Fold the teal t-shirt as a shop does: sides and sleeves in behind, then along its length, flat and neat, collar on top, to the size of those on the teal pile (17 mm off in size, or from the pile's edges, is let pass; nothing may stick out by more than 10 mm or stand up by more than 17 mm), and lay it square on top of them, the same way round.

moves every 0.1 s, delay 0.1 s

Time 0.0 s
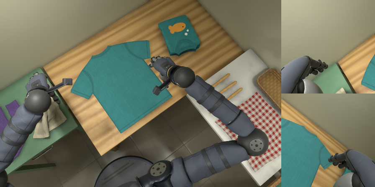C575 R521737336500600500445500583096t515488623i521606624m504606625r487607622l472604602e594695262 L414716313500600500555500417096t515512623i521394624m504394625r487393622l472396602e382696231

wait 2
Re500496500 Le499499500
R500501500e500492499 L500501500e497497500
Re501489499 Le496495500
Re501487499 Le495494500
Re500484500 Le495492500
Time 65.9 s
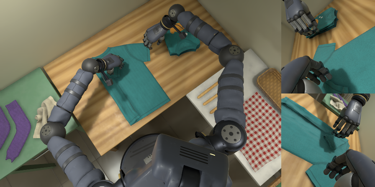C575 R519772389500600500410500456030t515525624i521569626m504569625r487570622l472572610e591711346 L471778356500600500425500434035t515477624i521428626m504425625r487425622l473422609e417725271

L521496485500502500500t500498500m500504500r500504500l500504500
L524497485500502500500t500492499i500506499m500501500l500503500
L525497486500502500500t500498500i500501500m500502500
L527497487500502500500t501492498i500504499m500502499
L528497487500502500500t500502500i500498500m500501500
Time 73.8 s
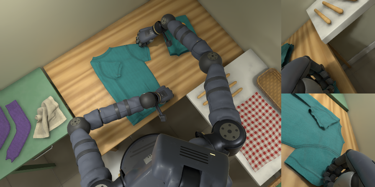C575 R507794401494600508403496475000t517549618i521559624m504556622r487559622l472561610e574724344 L533794321503600502417503444000t516455620i521441624m504442623r487442622l472440610e437741278

R497500499t502517492i499483494m501495499r500497500l501496500 L496500497t503477488i498518493m501507498r500503500l500503500
R497499499t502517491i499481493m500494499r500497500 L496500497
Rt503518490m500494498r500497500l500497500 L496500497i500519493m500507498r500502500l500502500
Rt502520489i499480492m500494498r500497500l500497500 L496500498t504476487i500520492m500508497r500502500l500502500
Ri499480492m501494498r500497500 L496501498t504475486r500502500l500502500
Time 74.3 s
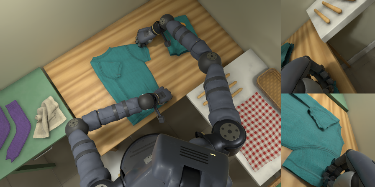C575 R506794401494600508403496475000t517549619i520558625m504553623r487554622l473557610e573724344 L532794320503600502417503444000t516455621i521441625m505443624r487445622l472443610e435741277

Ri498480492m501494498l500498500 L497501498i496520492m500508497r500502500l500502500
Rt503519489i498482492m501493497r500498500l500498500 L498500498
Ri501481492m500493497 Lt504476487m500509497r500502500l500502500
Rr500498500l500498500 Lt505475486i497519491m501510496
Rt504515491i496488494m500492497 Lr500502500
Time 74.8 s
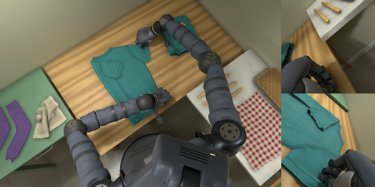C575 R506794401494600508403496475000t515555617i524549623m504552623r487551622l472553610e573724344 L530794319503600502417503445000t514454620i522444625m503444624r487448622l472446610e434741276

Ri500486493 Li497520491
Rt503487508i501501502m501497501r500497500l500497499
Rm501497501
Rt501489507i499500502m501496501l500498500 Lt504475486i493516493l500501500
Rt501492505i499496500m501495499
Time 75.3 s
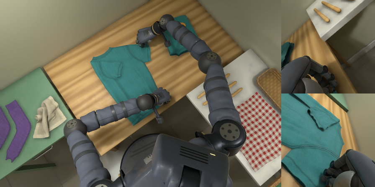C575 R506794401494600508403496475000t514554619i522551625m503552626r487548622l472550609e573724344 L530794319503600502417503444000t515453620i527448624m504444624r487449622l472447610e434741276

Ri499495499m501495499
Rt502495503i499496499m501496498 Lt505475486i495518492m501511496r500501500
R500501500t503506496i498488495m501492496 Li495518491l501501500
Rt505519488i497480491m502488493 Lt505475486i496519491
Rt506525483i496477489m502486492 Lt506474486m500512495r500501499
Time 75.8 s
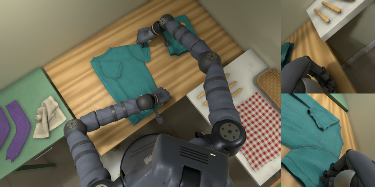C575 R506794401494600508403496475000t514554621i523552626m503551627r487547622l472549609e573724345 L530794319503600502417503445000t514453621i523446626m504444625r487450622l472448610e434741276

Lt505474485
Rt505523485 Lm500513494r500502500l500501500
Lt505474485
hold
hold
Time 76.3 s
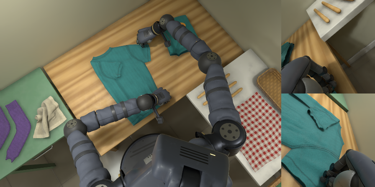C575 R506794401494600508403496475000t514556620i522550626m504550626r487547622l472549609e573724344 L530794319503600502417503445000t514452621i525448625m503444626r487452622l473450610e434741276

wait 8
R500499500t505521487i496480490
R500497500t504511494i497487494m501492495r500502500l500502500
R500495501t502489502i499503499m500507500r500510500l499511501
R500494500t501485505i500504500m500505500r500508500l500506500
Rt502476505i500507499m501510499r500509500l500510500
R500498499499499500500t502472506i501518501m500513500r500516500l501514499
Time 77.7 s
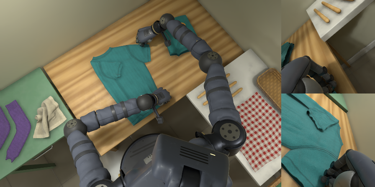C575 R506792401494600508403496475000t513555618i521550624m503552625r487554622l472556610e574723345 L530794319503600502417503445000t514452621i525448625m503444626r487452622l473450610e434741276

R501499499499498500500t502472506m500512501r500514500
R501499498499497500500t501470506i502518503m500510501l500509500
R502499497499496500500t500487501i499507501m501507500l500504500
R502499497499496500500
R502500498t500499501
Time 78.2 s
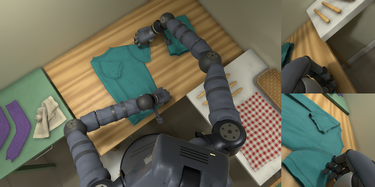C575 R507791400493600506405495471028t515525624i522569626m504567625r487570622l472571609e573723345 L530794319503600502417503445000t514452621i525448625m503444626r487452622l473450610e434741276

R501500499500498500500
R501502499
R500504499
R500505499
R499504500
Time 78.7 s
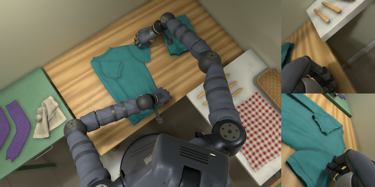C575 R507792399493600505405495468030t515524624i521569626m504569625r487570622l472572609e573723345 L530794319503600502417503445000t514452621i525448625m503444626r487452622l473450610e434741276

R500504500
R500503500
R501502500
R500502500
hold
R500502500t501499500
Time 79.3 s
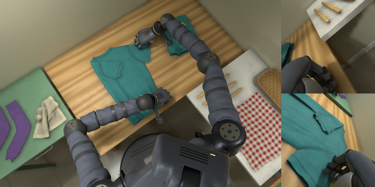C575 R507794399493600505405495468030t515525624i521570626m504569625r487570622l472572609e572724344 L530794319503600502417503445000t514452621i525448625m503444626r487452622l473450610e434741276

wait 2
R499502500t501504499i500497499r500494500l500494500
Rt501513497i500492498m500497499
R498502499499500501500t503526492i499486496m500494498
R497501499t504533486i499482494m500491497
R497500499500500501500t503525488i499486495m500491497r500498500l500498500
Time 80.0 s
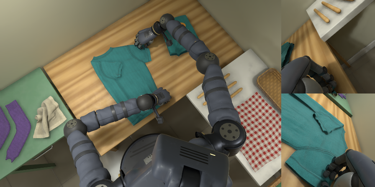C575 R506794399493600505405494468001t517545619i521559623m504563623r487564622l472566609e571725344 L530794319503600502417503445000t514452621i525448625m503444626r487452622l473450610e434741276

R498499499500500501500t502517492i500487496r500497500l500496500
R498500499i500486495m500496499r500496500
R498500500500500501500t503511495i499485495m500496500r500496500l500496500
R497500500500500501500t503512494i499485494m500495500r500496500l500496500
R497500499t503513493i499484494m500495499r500496500l501496500
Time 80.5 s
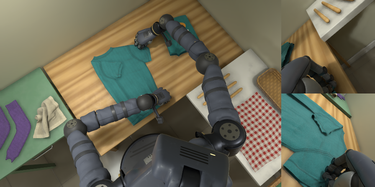C575 R505794398491600505405493468000t515553616i521557624m504557622r487559622l472561609e571725344 L530794319503600502417503445000t514452621i525448625m503444626r487452622l473450610e434741276

R496500498t504514493i499483494m500495499r500496500l501496500
R496500499t504514493m501494499
Rt504515492i497485493m501494498r500497500l500498500
Rt500489507i498499501m500499502r500494500l500495500
R500500500m500499502l500495500
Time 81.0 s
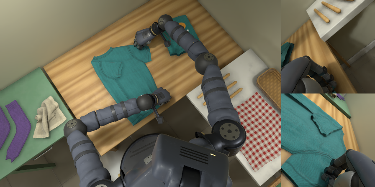C575 R503794398491599505405493468000t514553618i521555624m504555623r487554622l473556609e570725344 L530794319503600502417503445000t514452621i525448625m503444626r487452622l473450610e434741276

Rm500498501r500494499l500494500
Rt501494504i500494500m500495500
Rt501498503m500495500
Rt501502501i500493499m500495500
Rt501505499i499493498m500497499
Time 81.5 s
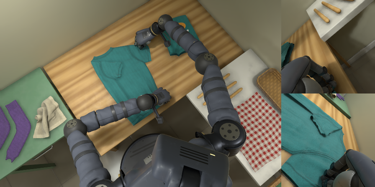C575 R503794398491599505405493468000t514545625i521553627m504552626r487547621l472549610e570725344 L530794319503600502417503445000t514452621i525448625m503444626r487452622l473450610e434741276

Rt503520492i498484494m501491496
Rt505533484i497477490m501488494
Rt506538479i497475488m501487493
hold
Rt507536480m502487493
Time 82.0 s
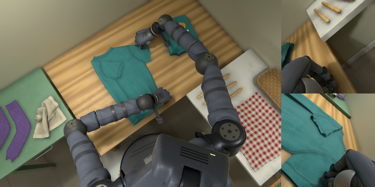C575 R503794398491599505405493468000t513549624i522549625m504550626r487547621l472549609e570725344 L530794319503600502417503445000t514452621i525448625m503444626r487452622l473450610e434741276

hold
Rt507534481i496478489
R500499500t506521489i497487494m503493496r500503501l500503500
R500497500t504505497i498495498m502498498
R500494500t502485501i499509500m501510500r500513500l500510500
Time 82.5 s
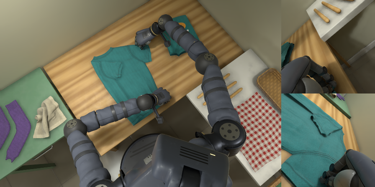C575 R504794398491599505405493468000t514551623i525547625m503549626r487548622l472551609e570725344 L530794319503600502417503445000t514452621i525448625m503444626r487452622l473450610e434741276

R500492500t501491502i497505501m500502500r500503500l500503500
R500491500t502484503i499510501m500508500r500508500l500507500
R500492500t502488503i500507501m500503500r500503500
R500495500500502500500t501485500i499513500m501511499r501508499l500508500
R500498500499504500500t500486500i499513500m501513500r500512500l501510500e507495501
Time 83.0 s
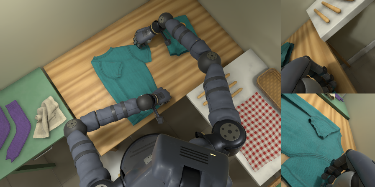C575 R504790398491599505405493469007t515536625i522558626m503558626r487558622l472560609e573723345 L530794319503600502417503445000t514452621i525448625m503444626r487452622l473450610e434741276

R501499500499507500500r500510500
R501499500499511500500r500507500l500508500
R502500499499514500500r500503500
R502500499499517500500
R502499499499518500500
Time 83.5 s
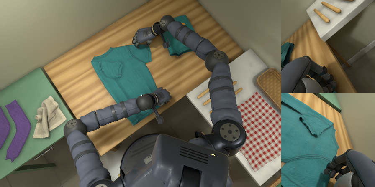C575 R504789398492600505401493487032t515523625i521570626m504570626r488570621l472572610e580722345 L530794319503600502417503445000t514452621i525448625m503444626r487452622l473450610e434741276

R502499499499518500500
R502499499499517500500
R502499498499517500500e512486502
R502499499499518499500
R502499499499518499500
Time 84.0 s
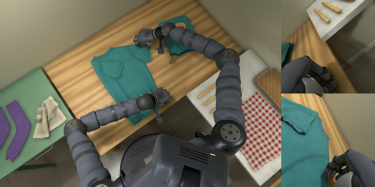C575 R505789397494600505402493520032t515523625i521570626m504570626r487571622l472572610e589717345 L530794319503600502417503445000t514452621i525448625m503444626r487452622l473450610e434741276

R502499498499518500500
R502499498498518500500
R502499499498518500500
R502499499499518500500
R502499498499518500500e496484502
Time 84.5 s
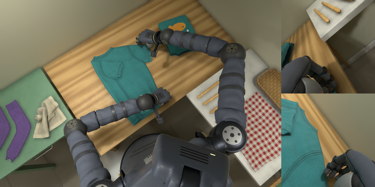C575 R507788396497600505416495554032t515523625i521570626m504570626r487571622l472572610e591706347 L530794319503600502417503445000t514452621i525448625m503444626r487452622l473450610e434741276

R502499499498518500500
R501499499498518500500
R502500499498518500500
R502499500499518500500e500504500
R502499500499518499500
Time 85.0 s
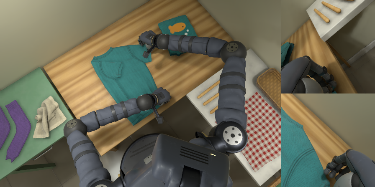C575 R508788395498600503435497576032t515523625i521570626m504570626r487571622l472572610e591705347 L530794319503600502417503445000t514452621i525448625m503444626r487452622l473450610e434740276

R501498499499518499500
R501499499499518500500
R502500499499518500500
R502499499499517500500e493500501
R502500499499515499500
